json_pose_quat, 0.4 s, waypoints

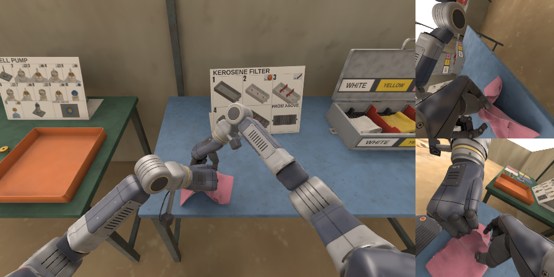R 492 12 67, -25 -1 -97, -6 100 0, 28, tips 15 17 125, 15 77 125, 6 43 74, -10 41 66, -22 39 60. L 435 9 73, 46 0 -89, -1 100 0, 0, tips 7 -52 122, 19 -38 121, 6 -47 63, -10 -43 56, -22 -42 51. Base. Head 0 45. Camera 116 0 616, 70 0 -71, 0 -100 0
{"right": {"position": [0.492, 0.012, 0.067], "rotation": [0.126, 0.030, -0.992, 0.003], "gripper": 0.028, "thumb": [0.015, 0.017, 0.125], "index": [0.015, 0.077, 0.125], "middle": [0.006, 0.043, 0.074], "ring": [-0.010, 0.041, 0.066], "little": [-0.022, 0.039, 0.060]}, "left": {"position": [0.435, 0.009, 0.073], "rotation": [0.235, -0.003, 0.972, -0.001], "gripper": 0.000, "thumb": [0.007, -0.052, 0.122], "index": [0.019, -0.038, 0.121], "middle": [0.006, -0.047, 0.063], "ring": [-0.010, -0.043, 0.056], "little": [-0.022, -0.042, 0.051]}, "base": [0.000, 0.000, 0.000], "head": [-0.002, 0.786]}

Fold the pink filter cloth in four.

{"right": {"position": [0.487, 0.013, 0.056], "rotation": [0.111, 0.008, -0.994, 0.001], "ring": [-0.010, 0.041, 0.065], "little": [-0.021, 0.039, 0.060]}, "left": {"position": [0.434, 0.009, 0.079], "rotation": [0.291, -0.003, 0.957, 0.001], "thumb": [0.017, -0.073, 0.113], "index": [0.022, -0.024, 0.112], "middle": [0.006, -0.044, 0.063], "little": [-0.021, -0.041, 0.052]}}
